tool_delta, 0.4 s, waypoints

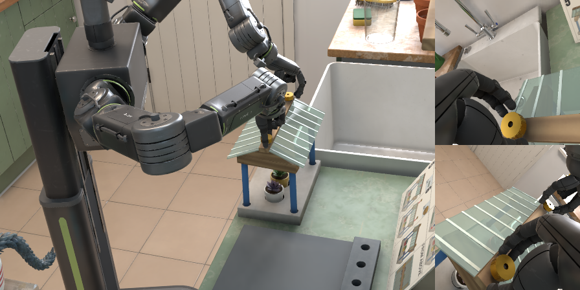R 44 809 1296, 0 100 -2, 11 2 99, 34, tips 12 16 104, 20 62 105, 6 63 105, -8 34 55, -18 33 50. L 114 809 1497, -1 100 -1, -97 -1 -23, 34, tips 13 -16 104, 20 -63 105, 6 -62 105, -8 -34 55, -18 -32 50. Base. Camera 1043, -5 53 84, 100 8 0

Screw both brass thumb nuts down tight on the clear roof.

R500502499498500469500t500500500i500500500l501500500 L500501500501499471501t500501500r500500500l500500500 B500500500
